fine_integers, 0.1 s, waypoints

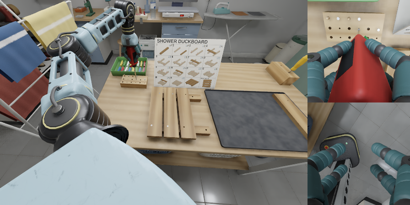R 389 -317 151, 0 0 -100, -20 -98 0, 35, tips 18 -26 131, 19 26 131, -19 26 131, -19 -26 131. L 441 582 201, 0 -1 -100, 68 -73 1, 15, tips 22 15 128, 19 -16 130, -19 -15 129, -19 18 130. Base. Head 46 52. Camera 106 57 554, 43 45 -78, 72 -69 0
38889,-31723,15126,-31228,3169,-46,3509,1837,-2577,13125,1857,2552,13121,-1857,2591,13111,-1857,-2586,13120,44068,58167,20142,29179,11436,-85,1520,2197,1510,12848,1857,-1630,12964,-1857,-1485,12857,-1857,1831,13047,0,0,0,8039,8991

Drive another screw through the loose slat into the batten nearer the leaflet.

38799,-31821,15135,-31208,3170,-60,3464,1836,-2581,13122,1857,2563,13116,-1857,2632,13201,-1857,-2611,13154,43967,58045,23744,29147,11426,-180,50,1859,-1482,10953,1757,2674,9764,-1957,2903,8974,-1957,-2670,9749,-2,11,-4,7866,8991
